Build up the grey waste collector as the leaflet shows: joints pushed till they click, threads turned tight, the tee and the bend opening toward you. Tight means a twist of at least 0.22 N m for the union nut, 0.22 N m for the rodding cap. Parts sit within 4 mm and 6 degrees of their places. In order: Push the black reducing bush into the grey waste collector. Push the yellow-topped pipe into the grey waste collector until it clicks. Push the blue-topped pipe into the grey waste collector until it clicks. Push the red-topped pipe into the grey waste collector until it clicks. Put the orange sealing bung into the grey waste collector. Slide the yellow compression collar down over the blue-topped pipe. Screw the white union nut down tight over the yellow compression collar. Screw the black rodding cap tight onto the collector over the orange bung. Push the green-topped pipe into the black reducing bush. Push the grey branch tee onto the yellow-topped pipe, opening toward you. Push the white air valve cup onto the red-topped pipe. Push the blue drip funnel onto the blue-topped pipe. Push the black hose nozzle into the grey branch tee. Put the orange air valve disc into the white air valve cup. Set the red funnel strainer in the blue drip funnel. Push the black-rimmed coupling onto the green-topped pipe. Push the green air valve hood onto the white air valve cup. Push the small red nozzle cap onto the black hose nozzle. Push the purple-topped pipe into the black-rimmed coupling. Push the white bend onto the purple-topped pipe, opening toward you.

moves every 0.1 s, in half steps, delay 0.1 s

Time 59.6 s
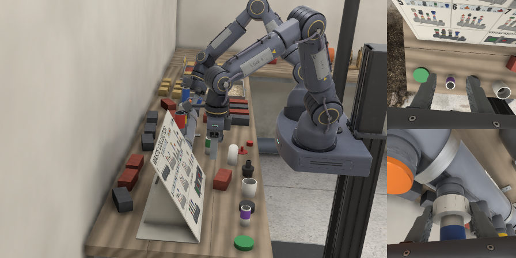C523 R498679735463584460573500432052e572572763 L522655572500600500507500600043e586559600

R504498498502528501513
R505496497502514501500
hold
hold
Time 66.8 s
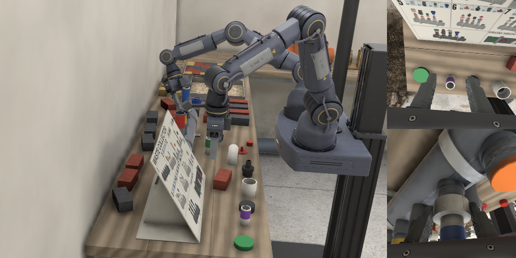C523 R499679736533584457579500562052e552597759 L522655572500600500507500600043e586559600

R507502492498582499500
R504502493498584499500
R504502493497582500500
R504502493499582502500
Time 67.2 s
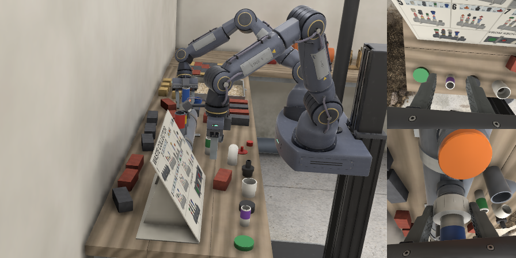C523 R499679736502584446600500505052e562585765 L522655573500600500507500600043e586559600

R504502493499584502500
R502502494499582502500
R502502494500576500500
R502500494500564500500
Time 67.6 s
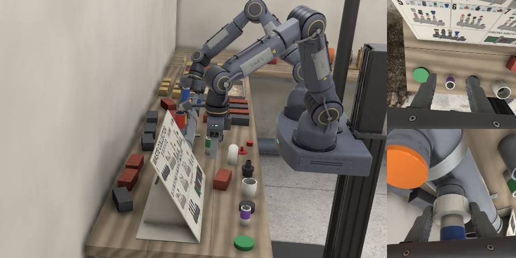C523 R499679736471584454585500447052e571574764 L522655573500600500507500600043e586559600

R502500494499546502500
R502500494500528500513
R502500494500514500500
hold
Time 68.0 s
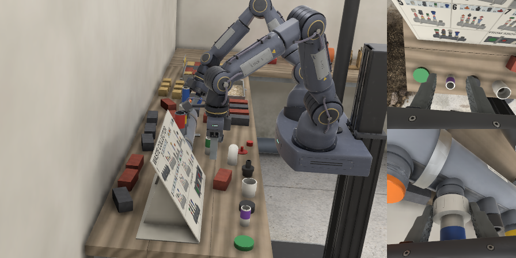C523 R499679736457584467560500420052e574569760 L522655572500600500507500600043e586559600

hold
R501500498
hold
hold
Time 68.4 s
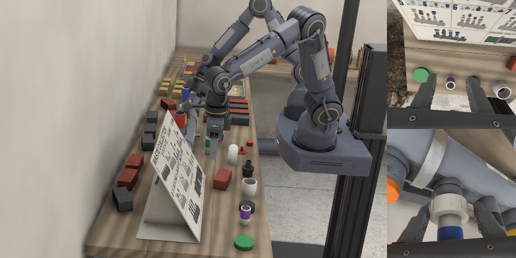C523 R499679735456584468559500419065e574569759 L522655572500600500507500600043e586559600

hold
R502498501502492501500
R503498500500480500500
R503500500500462500500
R503500500500444500500
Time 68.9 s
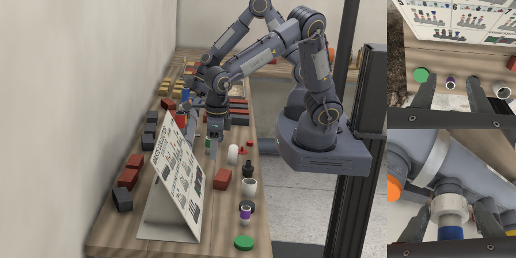C523 R499679735458584465564500423065e574570760 L522655572500600500507500600043e586559600

R503500500500424500500
R504500501500408500500
R506500500500396500500
R506498500498392499500
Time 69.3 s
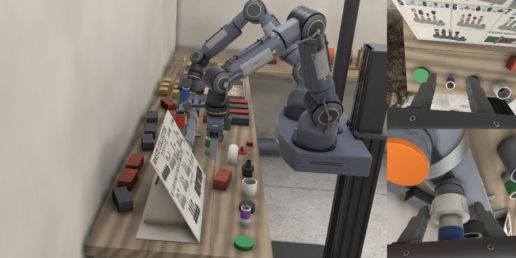C523 R499679735481584449594501466065e568577765 L522655572500600500507500600043e586559600

R507498498500390497500
R507498501501388498500
R507498501500390500500
R507498501498388499500
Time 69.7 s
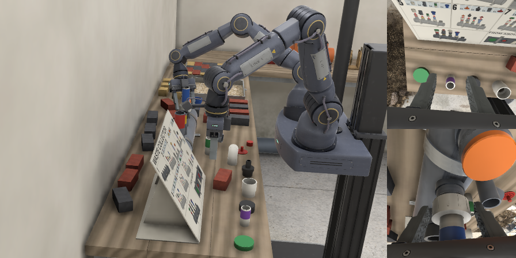C523 R499679735524584451590500544065e555593762 L522655572500600500507500600043e586559600

R506498502501390498500
R503498503501390498500
R503498503500388500500
R503498503500388500500
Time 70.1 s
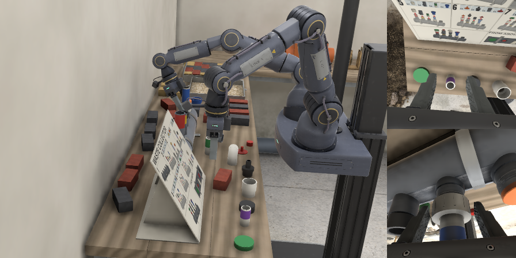C523 R500679736552584484530500595065e545607748 L522655572500600500507500600043e586559600

R503496503500388500500
R502498504501388498500
R500498506500390500500
R500498503500390500500e527434484
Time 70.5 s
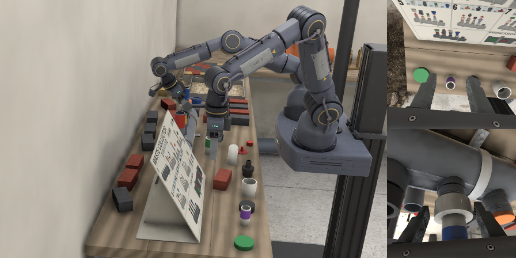C523 R500679736548584527451500587065e544603735 L522655572500600500507500600043e586559600

R500496503500392500500
R497498503500392500500
R499498502500392500500
R499500502500400500500
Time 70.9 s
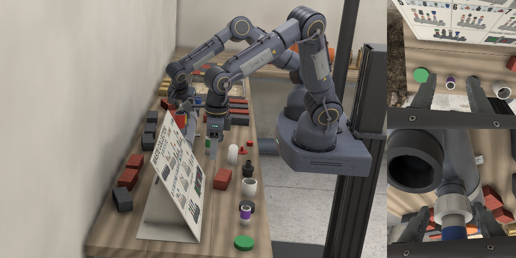C523 R499679737513584553403500524065e552587733 L522655572500600500507500600043e586559600

R500498500500416500500
R502500501500434500500
R502500501500456500500
R502500501500472500460
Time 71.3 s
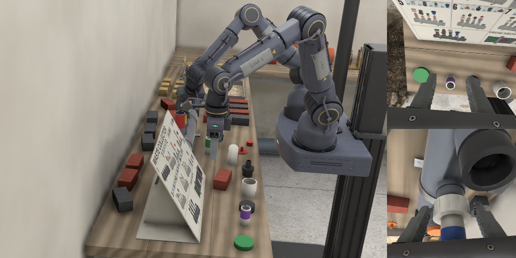C523 R499679736479583551407500462065e560577738 L522655572500600500507500600043e586559600

R502498501500488500460
R502498501500496500460
hold
R502500501500502500460
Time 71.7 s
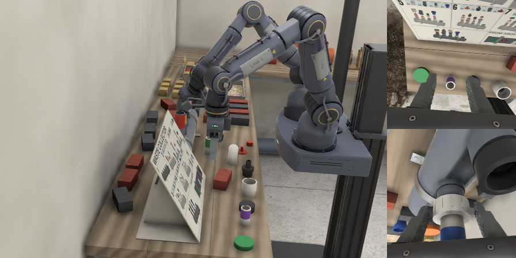C523 R499679736472583548413500450062e562575739 L522655572500600500507500600043e586559600

R502500501500502500490
R502500501500500500490
R502500501500500500490
hold
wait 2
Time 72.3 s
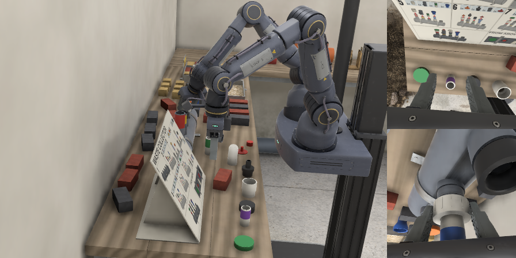C523 R499679736473583548413500451052e561575739 L522655572500600500507500600043e586559600

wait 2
R502500501500508500500
R503500503500520500500
R503500503500538500500
R503500503500556500500
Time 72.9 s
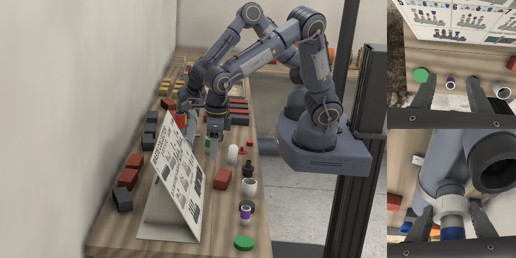C523 R499679736478583551409500460052e561576738 L522655572500600500507500600043e586559600

R506500502499570502500
R506500502499578502500e464548484
R506500502499582502500
R507500501499582502500
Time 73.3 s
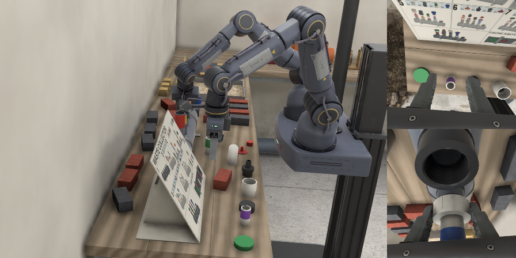C523 R499679736506583555401500511052e554584734 L522655572500600500507500600043e586559600

R507500501499582502500
R507500501499586502500
R508500499500584503500
R508500499500586503500
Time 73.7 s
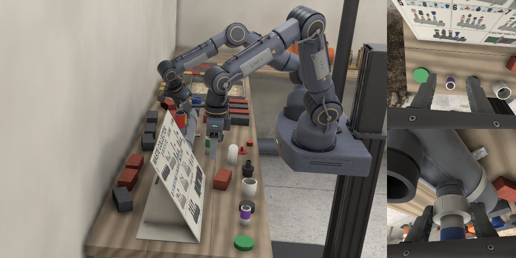C523 R499679736537583541425500566052e547596732 L522655572500600500507500600043e586559600

R510500498500584503500
R510500498500582503500
R510500498502584501500
R510500498502584501500
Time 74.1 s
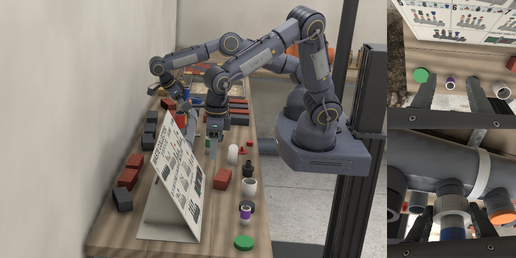C523 R499679736553584513476500597052e543606737 L522655572500600500507500600043e586559600

R510500495502584501500
R510500495500584500500
R510500495500584500500
R510500495500584500500
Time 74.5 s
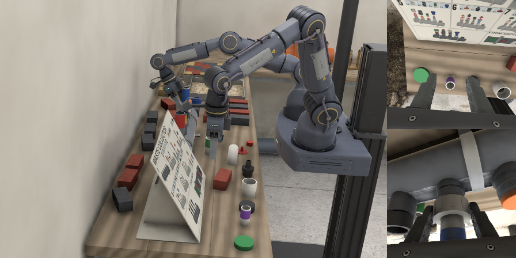C523 R499679736551584480536500593052e544607747 L522655572500600500507500600043e586559600

R508500494500584500500
R508500494500582500500e542450555
R507500492500584500500
R507500492500584500500
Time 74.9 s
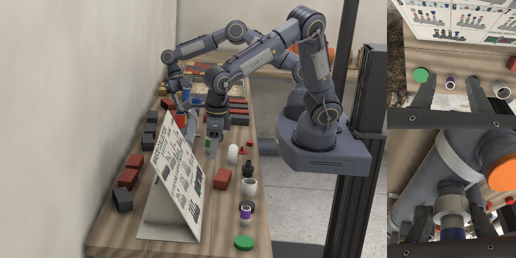C523 R499679736530584454584500555052e552598759 L522655573500600500507500600043e586559600

R507500492500582500500
R505500494500582500500
R504500493500582500500
R504500493500582500500
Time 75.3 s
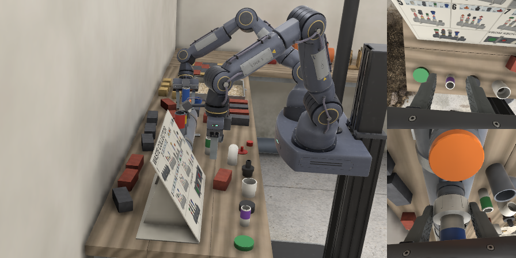C523 R499679736498584446600500497052e562585765 L522655573500600500507500600043e586559600

R502500494499582502500
R502500494499582502500
R502500494500574500500
R502500494500564500500
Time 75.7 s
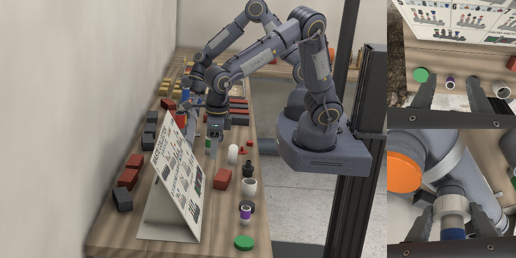C523 R499679736468584456581500441052e571575764 L522655572500600500507500600043e586559600

R502500494502546501500
R502500494502528501513
R502500494502512501500
hold
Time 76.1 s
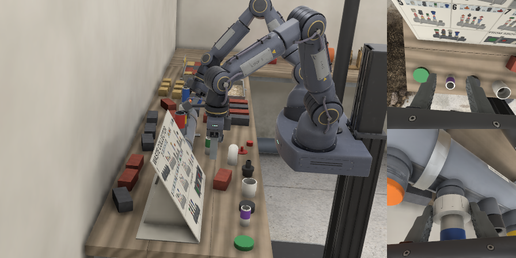C523 R499679736456584468559500419052e574570760 L522655572500600500507500600043e586559600

hold
hold
hold
hold
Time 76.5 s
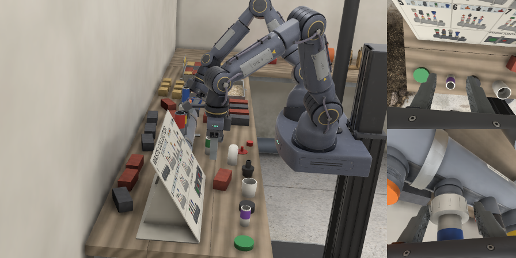C523 R498680735456584468559500419065e574570760 L522655572500600500507500600043e586559600

hold
hold
R502498501500492500500
R502498501500482500500
R502500501500464500500
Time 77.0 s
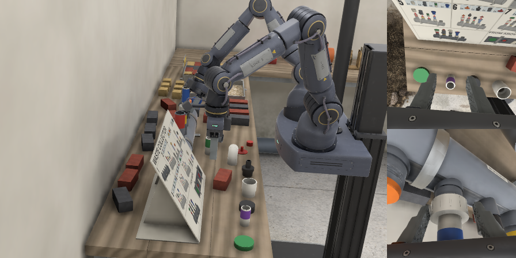C523 R499679735457584466562501422065e574570760 L522655572500600500507500600043e586559600

R503500500500446500500
R504500498500424500500
R504498498498406499500
R506500500498398499500
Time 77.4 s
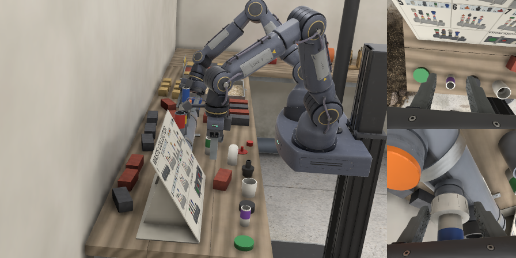C523 R499680735476584451591501458065e571575764 L522655572500600500507500600043e586559600

R507500501500394500500
R507500501500392500500
R506498500501390498500
R506498500501392498500
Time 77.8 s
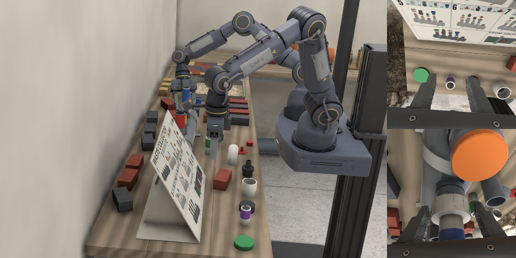C523 R499680735518584449594500534065e559589764 L522655572500600500507500600043e586559600

R506496500498390499500
R506498502498388499500
R506498502501390498500
R504498501501388498500
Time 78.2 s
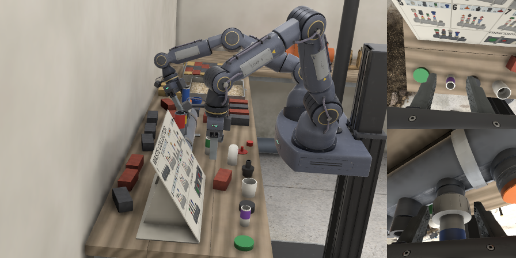C523 R500680736550584477541500591065e547605752 L522655572500600500507500600043e586559600

R503496503500388500500
R502498504500390500500
R502498504500388500500
R500498506500390500500
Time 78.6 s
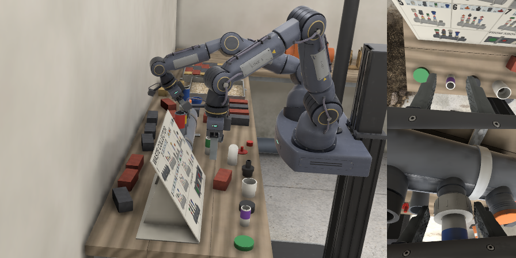C523 R500680736550584521461500592065e544606738 L522655572500600500507500600043e586559600

R499496504500390500500e526432483
R499498504500388500500
R499498502500390500500
R499498502500394500500
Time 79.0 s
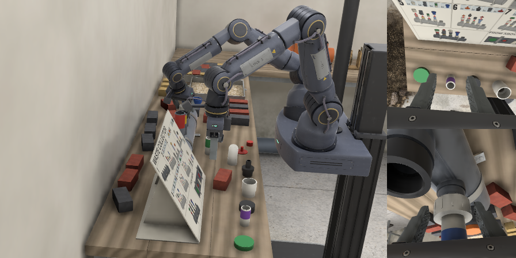C523 R500680737519584552406500535065e549592733 L522655572500600500507500600043e586559600

R499498502500402500500
R502500501500418500500
R503500500500436500500
R502500501500456500500e519482524
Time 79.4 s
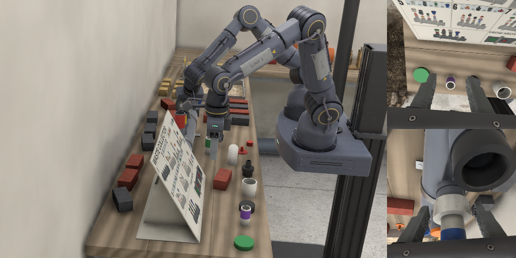C523 R499680736483583553405500469065e558579736 L522655572500600500507500600043e586559600

R502498501500472500460
R502498501500488500460
R502498501500496500460
R502500501500500500460
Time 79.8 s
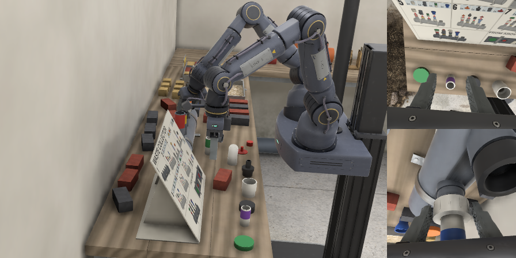C523 R499679736474583549412500452053e561576740 L522655572500600500507500600043e586559600

R502500501500502500490
R502500501500502500490
R502500501500500500490
hold
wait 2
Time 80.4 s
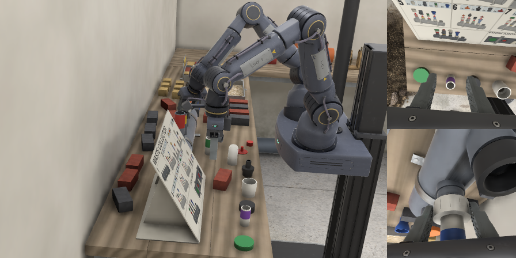C523 R499679736474583549412500452052e561576740 L522655572500600500507500600043e586559600

hold
R502502504498508499504
R500504506497520500500
R502504507497538500500
R502504507499556502500
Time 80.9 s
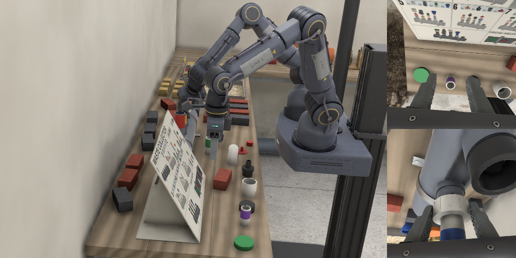C523 R499679736479584551408500461052e560577739 L522655572500600500507500600043e586559600

R502504507500570500500
R502504507500580500500
R505504507500584500500
R505504507500582500500
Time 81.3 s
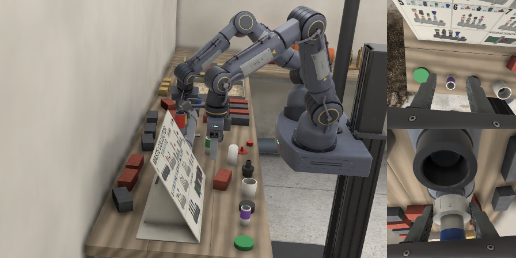C523 R499680736507584554401500512052e554584734 L522655572500600500507500600043e586559600

R505504507500584500500
R506504505500582500500 L503498503
R506504505500582500500
R507504504500582500500
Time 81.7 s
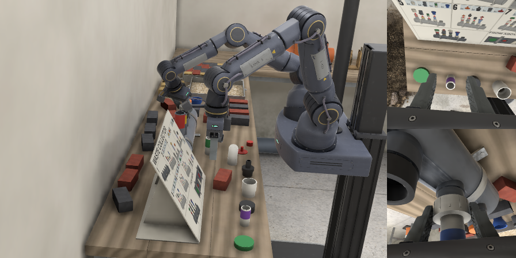C523 R499680736537584541425500566052e547596733 L522655572500600500507500600043e586559600

R507504504500584500500
R509504502500584500500
R509504502500582500500
R509504502500584500500
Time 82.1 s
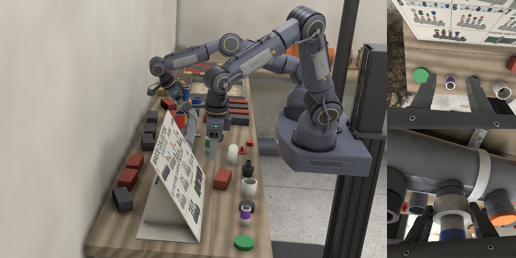C523 R499680736553584512477500597052e543607737 L522655572500600500507500600043e586559600

R508504499500582500500
R508504499500584500500
R508504499500582500500
R507504498500582500500e525468565
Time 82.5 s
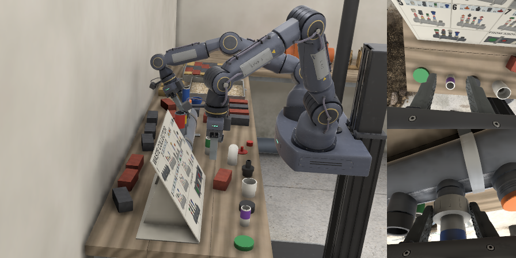C523 R499680736550584480537500593052e544608747 L522655572500600500507500600043e586559600

R507504498498582499500
R505504497498584499500
R505504497498582499500
R505506497498584499500
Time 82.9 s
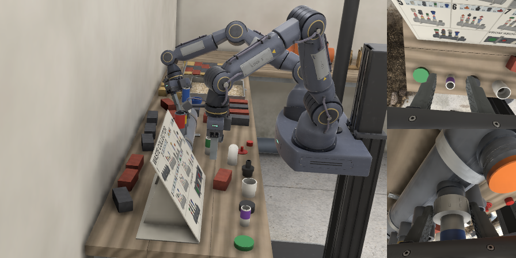C523 R499680736530584454583500555052e551599760 L522655572500600500507500600043e586559600

R504506495498582499500
R503504497500584500500
R503504497500580500500
R501504496500582500500
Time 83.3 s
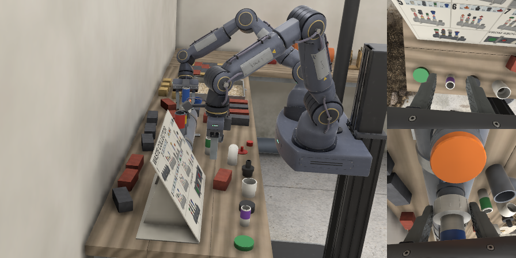C523 R499680736499584445600500498052e562586766 L522655573500600500507500600043e586559600

R500504497500582500500
R500504497500582500500
R498504499500576500500
R500504500500568500500
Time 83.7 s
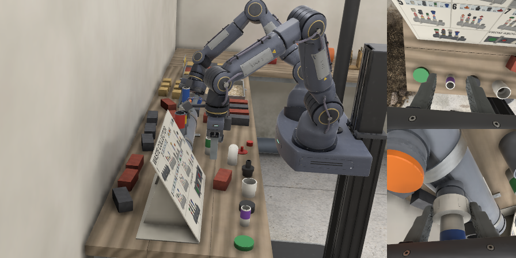C523 R498680735469583454583500444053e571576766 L522655572500600500507500600043e586559600

R503504505500552500500
R508504507498536499500
R509504508498522499504
hold
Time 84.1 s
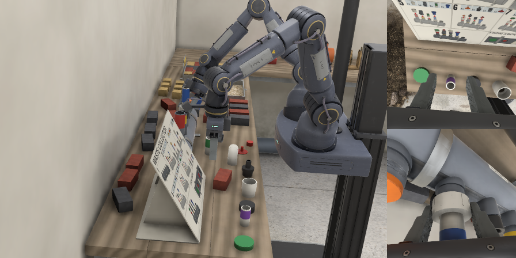C523 R497680735457583465563500423053e573571762 L522655572500600500507500600043e586559600

hold
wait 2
R502498501500500500500
hold
hold
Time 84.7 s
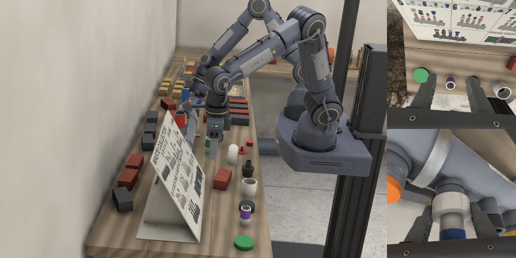C523 R497680735456583465562500422052e573571762 L522655572500600500507500600043e586559600

R503498503
R502498501
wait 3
R502498501500500500513
hold
hold
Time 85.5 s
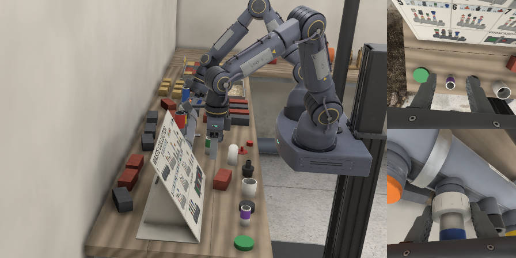C523 R497680735456583465563500422053e573571762 L522655572500600500507500600043e586559600

R503500500
hold
hold
R503494500500502500500
R504470501501504498500
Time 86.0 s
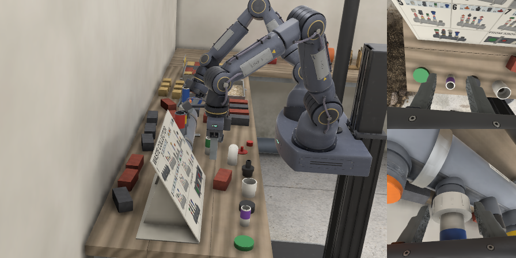C523 R497680735456583465562500422065e573571762 L522655572500600500507500600043e586559600

R503438500501504498500
R494404492
R485384481
R484378470
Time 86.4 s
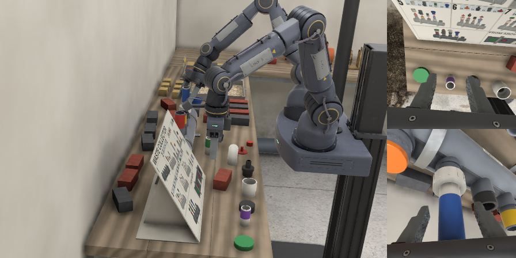C523 R497665734456583466561500421065e579564756 L522655572500600500507500600043e586559600

R488386460500498500500
R506428439501486498500
R526470413504470495500
R543512394505452494500
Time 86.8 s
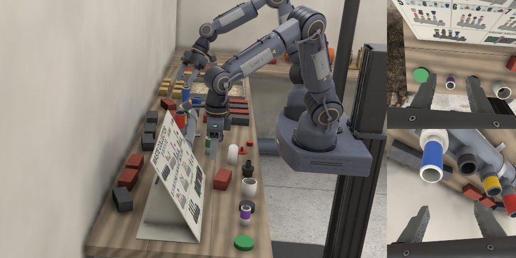C523 R496646723459584464566500425065e587557748 L522655572500600500507500600043e586559600

R551536385507438492500
R554544390508432494500
R554544393510426495500
R552540405511426496500
